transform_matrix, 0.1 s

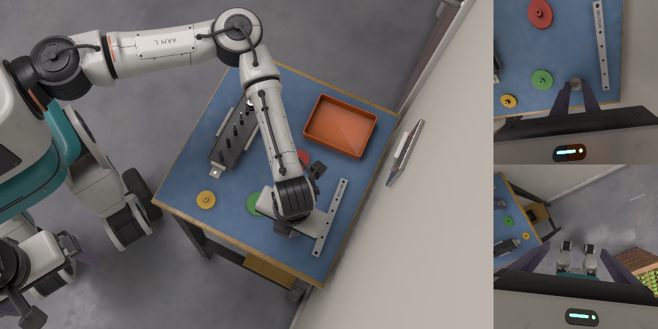R 367 62 1100, 0 0 -100, 0 -100 0, 128. L 449 461 819, 0 0 -100, 86 51 0, 27. Base. Camera 616 292 1950, -28 14 -95, 53 85 -3
right matrix: 1.000 0.000 0.000 0.367 0.000 -1.000 0.000 0.062 0.000 0.000 -1.000 1.100; gripper: 0.128
left matrix: -0.509 0.861 0.004 0.449 0.861 0.509 0.002 0.461 -0.001 0.005 -1.000 0.819; gripper: 0.027
base: 0.000 0.000 0.000

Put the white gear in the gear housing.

left matrix: -0.509 0.861 0.006 0.449 0.861 0.509 0.002 0.461 -0.002 0.006 -1.000 0.819; gripper: 0.000
